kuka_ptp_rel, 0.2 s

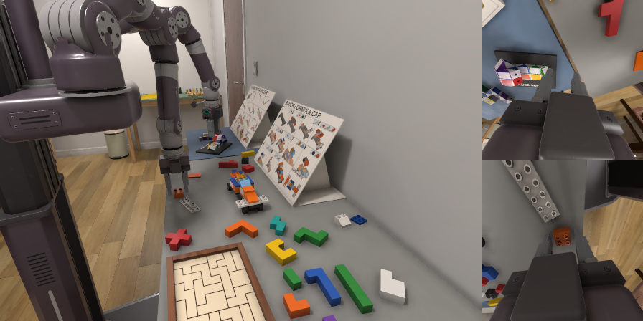R joints -52 57 42 90 0 -8 150, 230 31 27, -1 -1 -100, -99 12 1, 45. L joints 20 60 20 76 0 25 -71, 478 339 115, 0 0 -100, -78 -62 0, 38. Torso joints 853. Base. Camera 91 -806 447, 38 85 -37, 91 -42 -3

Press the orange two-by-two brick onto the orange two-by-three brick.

R: PTP_REL {A1 0.14, A2 0.97, A3 0.00, A4 -0.80, A5 -0.01, A6 -0.17, A7 -0.13}
